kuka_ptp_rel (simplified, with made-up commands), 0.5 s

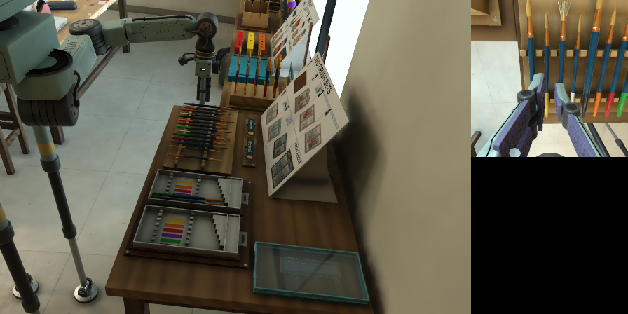R joints -102 92 80 99 -95 -100 2, 541 402 870, 0 -3 -100, 0 -100 3, 11. Torso joints 616. Base. Camera 661 -756 1517, 1 79 -61, 99 6 10

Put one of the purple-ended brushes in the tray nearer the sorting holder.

PTP_REL {A1 0.11, A2 -1.14, A3 0.96, A4 -2.13, A5 2.30, A6 0.75, A7 2.35}
